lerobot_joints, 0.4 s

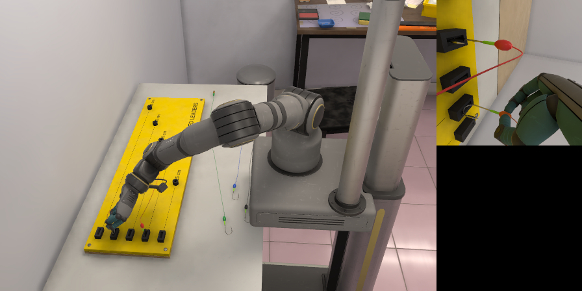R joints -60 64 -54 111 -38 -69 -6, 543 203 83, 75 9 -66, -7 100 5, 0, tips 15 29 91, 15 46 92, 6 37 53. Torso joints 589. Base. Camera 147 923 935, 10 -77 -63, -99 -10 -4
{"j1.pos": -59.9, "j2.pos": 64.0, "j3.pos": -53.6, "j4.pos": 111.2, "j5.pos": -38.1, "j6.pos": -69.0, "j7.pos": -5.8, "grip.pos": 0, "thumb_x.pos": 14.7, "thumb_y.pos": 29.5, "thumb_z.pos": 91.0, "index_x.pos": 15.5, "index_y.pos": 45.7, "index_z.pos": 92.4, "middle_x.pos": 5.8, "middle_y.pos": 37.2, "middle_z.pos": 53.5, "t1.pos": 588.6, "forward.pos": 0.0, "left.pos": 0.0, "turn_left.pos": 0.0}

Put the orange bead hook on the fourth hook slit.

{"j1.pos": -59.5, "j2.pos": 64.6, "j3.pos": -53.1, "j4.pos": 110.9, "j5.pos": -37.5, "j6.pos": -69.1, "j7.pos": -6.2, "grip.pos": 0, "thumb_x.pos": 14.8, "thumb_y.pos": 35.1, "thumb_z.pos": 88.4, "index_x.pos": 16.5, "index_y.pos": 40.8, "index_z.pos": 89.5, "middle_x.pos": 5.8, "middle_y.pos": 37.2, "middle_z.pos": 53.6, "t1.pos": 588.6, "forward.pos": 0.2, "left.pos": -0.1, "turn_left.pos": 0.0}
